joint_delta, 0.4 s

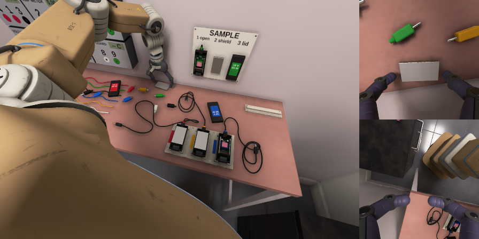R joints 135 36 -112 132 -70 30 55, 290 -234 206, 0 0 -100, -64 77 0, 27, tips 0 -22 130, 0 21 130. L joints 99 51 -122 64 -64 13 33, 452 518 29, 10 3 -99, -31 95 0, 82, tips 0 49 146, 0 -49 147. Torso joints 601. Base. Head 42 54. Camera 71 50 523, 43 39 -81, 67 -74 0

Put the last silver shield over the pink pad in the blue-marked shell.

R500500500500500500500499t500500500i500500500 L475493501484520500498499t500500500i500500500 B500500500
